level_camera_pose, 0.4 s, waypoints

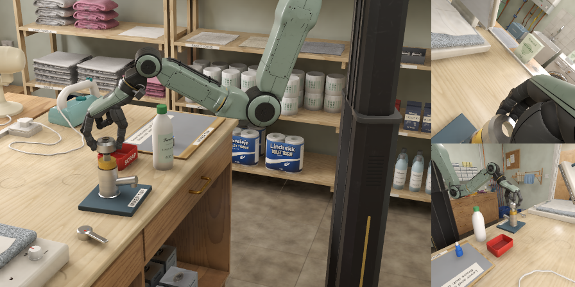R -300 674 1561, 0 100 0, -100 0 2, 46, tips 19 24 149, 31 89 150, 7 89 150, -14 51 68. Camera 850, 0 40 92, 100 -1 0
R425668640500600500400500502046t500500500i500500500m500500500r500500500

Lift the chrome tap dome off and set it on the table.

R425664640500600500400500502032t505549481i497473492m500474490
